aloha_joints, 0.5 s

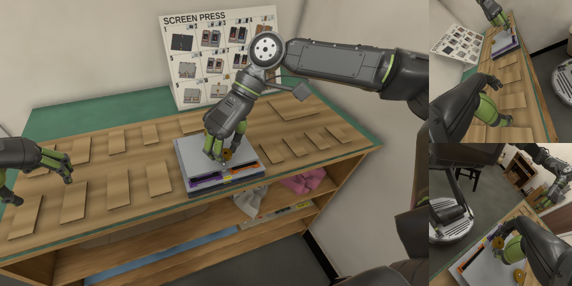R joints 102 53 -97 104 130 -73 -64, 393 -156 101, -1 0 -100, -34 94 0, 24, tips 15 28 124, 24 66 125, 6 67 125, -10 43 56, -22 42 51. L joints 93 69 -85 112 111 -65 -29, 420 222 106, 0 0 -100, -35 93 0, 70, tips 15 -5 125, 24 -89 125, 6 -90 125, -10 -40 66, -22 -39 59. Torso joints 294. Base. Head -19 46. Camera 98 -26 464, 66 -23 -72, -32 -95 0
[1.632, 1.207, -1.476, 1.957, 1.945, -1.127, -0.500, 0.73, 0.015, -0.005, 0.125, 0.024, -0.089, 0.125, 0.006, -0.090, 0.125, -0.010, -0.040, 0.066, -0.022, -0.039, 0.059, 1.773, 0.934, -1.694, 1.823, 2.273, -1.269, -1.120, 0.25, 0.015, 0.028, 0.124, 0.024, 0.066, 0.125, 0.006, 0.067, 0.125, -0.010, 0.043, 0.056, -0.022, 0.042, 0.051, 0.294, 0.000, 0.000, 0.000, -0.330, 0.801]

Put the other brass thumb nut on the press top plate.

[1.632, 1.207, -1.476, 1.957, 1.945, -1.127, -0.500, 0.73, 0.015, -0.005, 0.124, 0.024, -0.089, 0.125, 0.007, -0.090, 0.125, -0.010, -0.040, 0.065, -0.021, -0.039, 0.059, 1.759, 0.934, -1.694, 1.829, 2.261, -1.255, -1.134, 0.09, 0.016, 0.046, 0.119, 0.023, 0.058, 0.123, 0.006, 0.058, 0.122, -0.010, 0.043, 0.056, -0.021, 0.041, 0.051, 0.294, 0.000, 0.000, 0.000, -0.329, 0.801]
